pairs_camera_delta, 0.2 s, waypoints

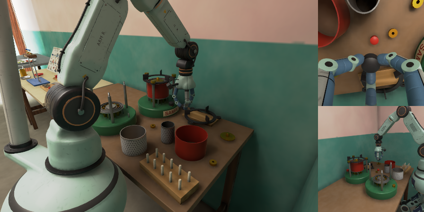R 121 -4 841, 3 90 43, -8 -42 90, 25, tips 0 -21 146, 18 10 146, -18 10 146. Base. Camera 506, -2 -90 -43

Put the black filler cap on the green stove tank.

position x=-52 y=-14 z=-5 rotation rx=-0.5 ry=-2.0 rz=-0.3 grip=-15 thumb thumb_x=+0 thumb_y=+19 thumb_z=-10 index index_x=-26 index_y=-14 index_z=-16 middle middle_x=+25 middle_y=-14 middle_z=-16 | base forward=-1 left=+0 turn_left=+0.0
